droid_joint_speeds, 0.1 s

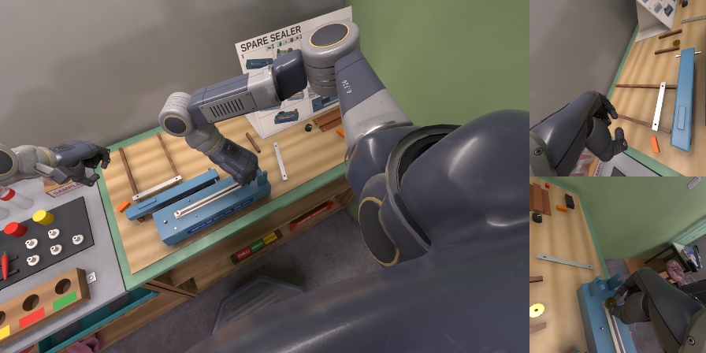R joints 18 82 -109 78 97 -105 -163, 406 -150 115, 0 1 -100, -72 -69 0, 1, tips 15 35 124, 16 58 125, 7 43 74, -10 40 67, -21 39 60. L joints 46 72 -90 76 83 -50 -19, 583 171 135, 0 0 -100, -71 71 0, 8, tips 17 -30 106, 18 -63 107, 7 -43 74, -10 -40 66, -21 -39 59. Torso joints 616. Base. Head -30 60. Camera 92 -32 681, 43 -25 -87, -50 -87 0

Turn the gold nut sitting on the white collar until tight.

[-0.06, -0.03, -0.08, 0.08, -0.22, 0.04, -0.26, 1.00, 0.000, 0.000, 0.000, 0.000, 0.000, 0.000, 0.000, 0.000, 0.000, 0.000, 0.000, 0.000, 0.000, 0.000, 0.000, 0.00, 0.00, 0.00, -0.01, 0.01, 0.00, -0.01, 0.91, 0.000, 0.000, 0.000, 0.000, 0.000, 0.000, 0.000, 0.000, 0.000, 0.000, 0.000, 0.000, 0.000, 0.000, 0.000, 0.000, 0.000, 0.000, 0.00, 0.00, 0.00]
